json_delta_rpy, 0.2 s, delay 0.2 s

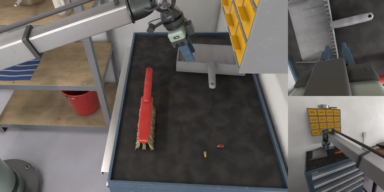R 690 893 87, 32 27 -91, 64 -76 0, 34. Camera 1136 344 644, -54 41 -74, 65 76 -6

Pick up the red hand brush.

{"arm": {"position": {"x": 7.1, "y": 5.3, "z": -18.4}, "grip": 0.29}}
